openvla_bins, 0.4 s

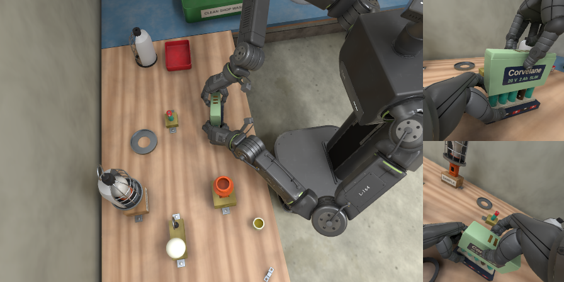R 13 -127 981, 2 58 81, -100 -1 3, 28, tips 13 19 104, 20 59 106, 6 59 105, -9 36 47, -18 35 43. L 17 -59 1048, -3 -39 92, 100 5 5, 31, tips 15 -18 105, 20 -61 105, 8 -61 103, -8 -34 54, -18 -33 49. Base. Camera 959, -4 -40 -91

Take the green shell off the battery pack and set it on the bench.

88 116 123 128 128 128 42 128 128 128 128 128 128 128 128 128 128 128 128 128 128 128 128 128 128 128 128 128 101 128 128 128 128 128 128 128 128 128 128 128 128 128 128 128 128 128 128
